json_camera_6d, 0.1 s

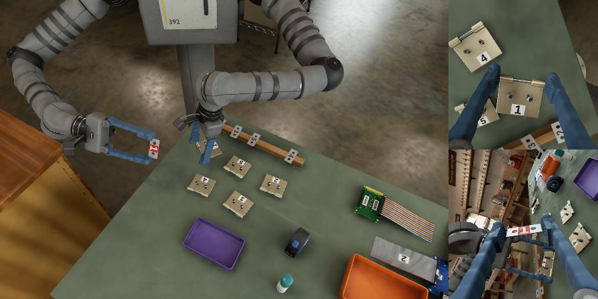R -199 -5 766, 95 29 -10, -22 88 42, 54. L -77 -1 929, -22 61 76, -42 -76 49, 69. Camera 826, 0 -58 -81
{"right": {"position": [-0.199, -0.005, 0.766], "rotation": [-0.209, 0.381, -0.900, -0.221, 0.879, 0.423], "gripper": 0.054}, "left": {"position": [-0.077, -0.001, 0.929], "rotation": [-0.878, 0.214, -0.428, -0.423, -0.764, 0.487], "gripper": 0.069}}

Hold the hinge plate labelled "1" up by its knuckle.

{"right": {"position": [-0.199, -0.004, 0.766], "rotation": [-0.217, 0.258, -0.941, -0.267, 0.912, 0.312], "gripper": 0.048}, "left": {"position": [-0.075, 0.011, 0.909], "rotation": [-0.783, 0.375, -0.496, -0.597, -0.678, 0.429], "gripper": 0.054}}
